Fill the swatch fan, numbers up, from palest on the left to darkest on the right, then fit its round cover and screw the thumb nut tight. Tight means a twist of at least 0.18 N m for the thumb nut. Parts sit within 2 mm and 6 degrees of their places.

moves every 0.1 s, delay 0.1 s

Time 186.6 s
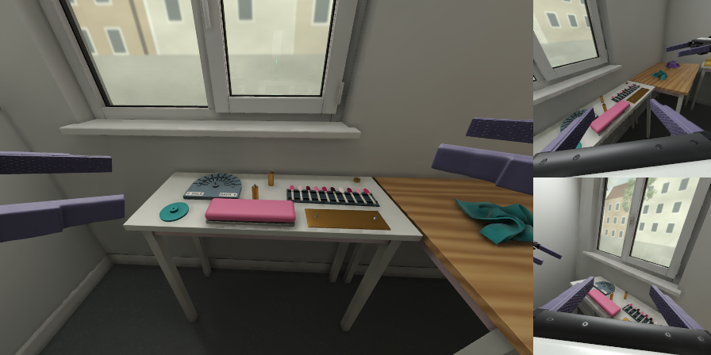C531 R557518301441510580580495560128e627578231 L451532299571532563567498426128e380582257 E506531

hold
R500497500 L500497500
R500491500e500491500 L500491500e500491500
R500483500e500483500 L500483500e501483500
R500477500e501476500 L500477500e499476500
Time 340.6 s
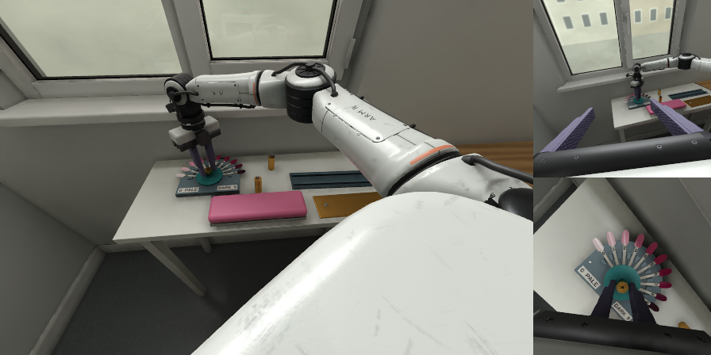C544 R450605361500600500570500572035e520531335 L414525243504532594600498496128e394574162 E460545

R500500501500478500500
R500500500500458500500
R500500500500450500500
R500500500500449500500
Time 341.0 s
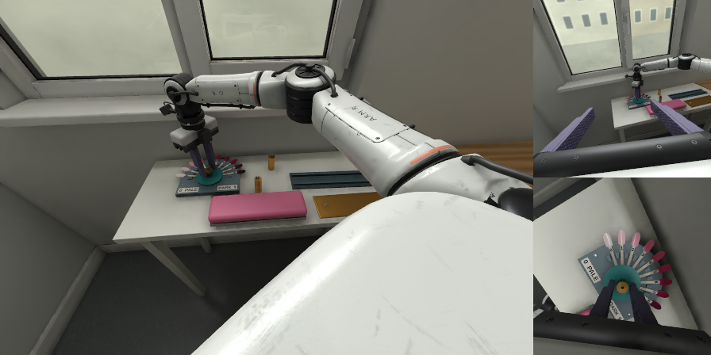C544 R450605361500600500543500590035e520531335 L414525243504532594600498496128e394574162 E460545

R500500500500449500500
R500500500500449500500
R500500500500448500500
R500500500500448500500
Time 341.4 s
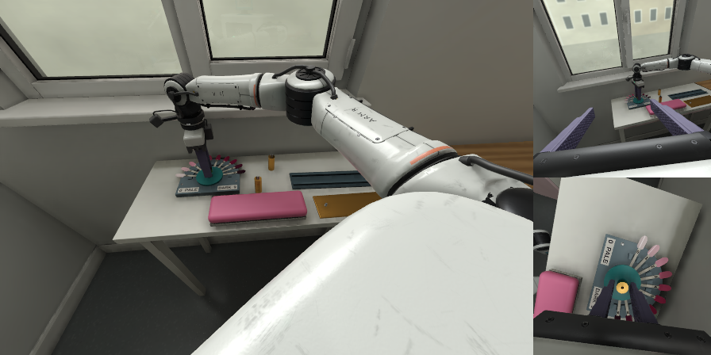C544 R450605361500600500467500594035e520532335 L414525243504532594600498496128e394574162 E460545

R500501500500449500500
R500501500500449500500
R500500500500449500500
R500499500500448500500e499498500
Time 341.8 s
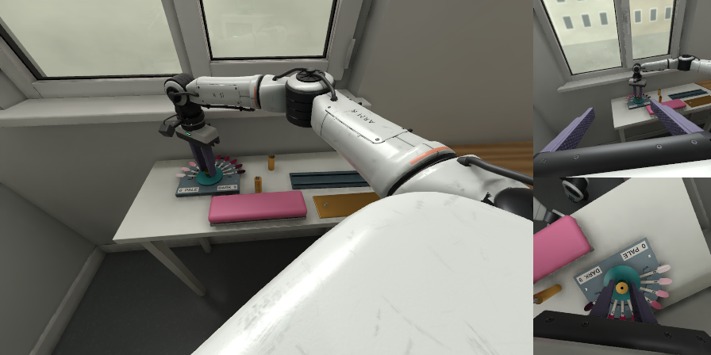C544 R450606361500600500410500544035e520533335 L414525243504532594600498496128e394574162 E460545

R501500500500448500500
R500500500500449500500
R500501500500449500500
R500500500500452500500
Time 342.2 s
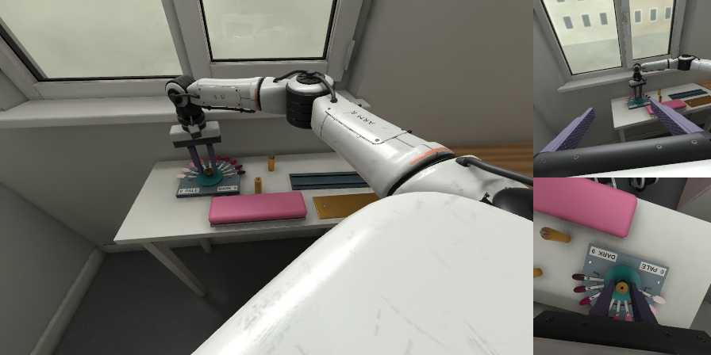C544 R450606361500600500406500467035e520534335 L414526243504532594600498496128e394575163 E460545

R500500500500470500500
hold
hold
R500500500500500500465
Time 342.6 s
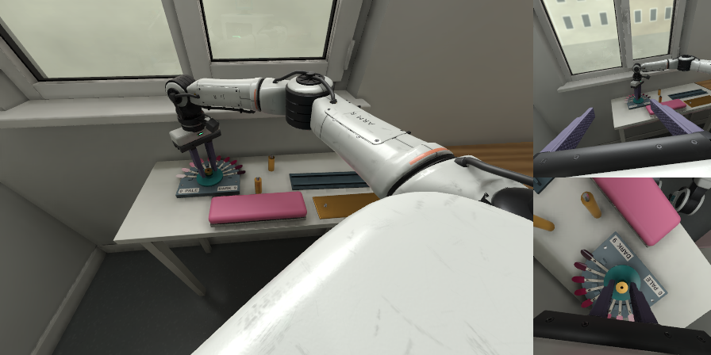C544 R450606361500600500430500428035e520535335 L414526243504532594600498496128e394575162 E460545

hold
hold
hold
hold
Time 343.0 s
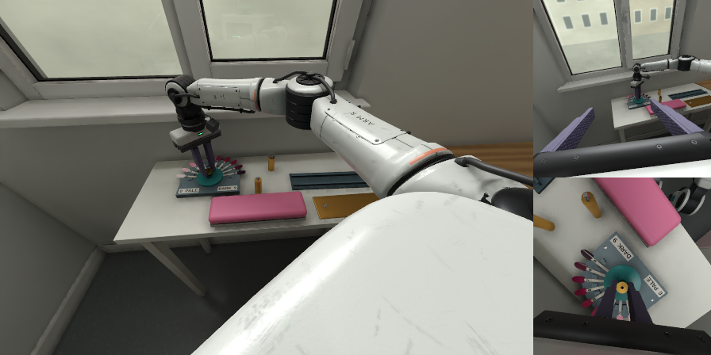C544 R450606362500600500430500428024e520535335 L414526243504532594600498496128e394575162 E460545

hold
R500500499500504500500
R500500499500522500500
R500500499500541500500
R500500500500550500500
